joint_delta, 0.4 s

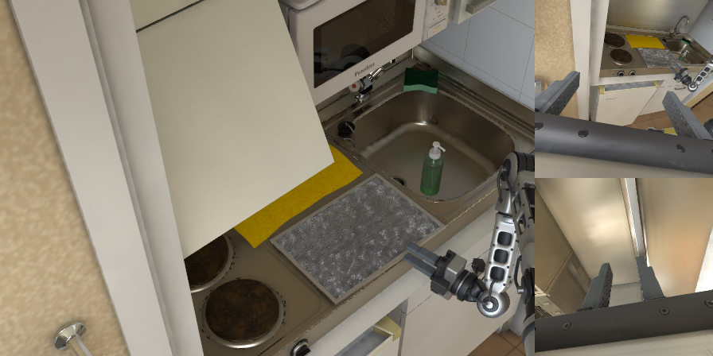R joints -6 95 -70 136 -58 -107 47, 278 -458 929, 83 -55 7, 5 -5 -100, 32. L joints 93 68 -42 75 -44 92 -36, 436 330 1296, 34 -88 -34, -93 -37 3, 110. Torso joints 380. Camera 433 651 2306, 10 -69 -71, -99 -10 -5

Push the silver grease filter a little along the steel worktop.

R507508507498519515507500
